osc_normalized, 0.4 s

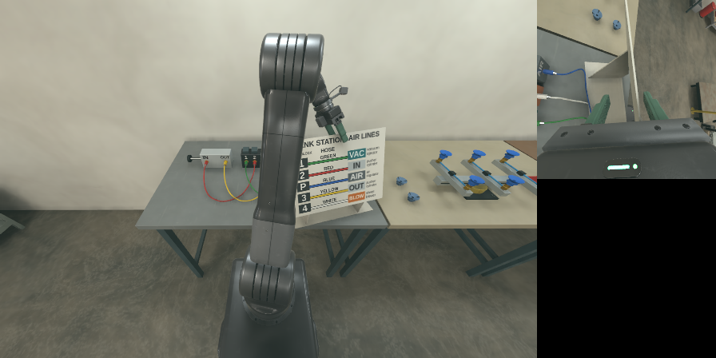R 516 -275 329, -34 -54 -77, -85 -19 50, 60. Base. Head 0 45. Camera -87 -1 707, 71 0 -71, 0 -100 0

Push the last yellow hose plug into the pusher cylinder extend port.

[-0.123, 0.030, -0.001, 0.001, 0.003, 0.049, -0.09, 0.000, 0.000, 0.000, 0.000, 0.000]
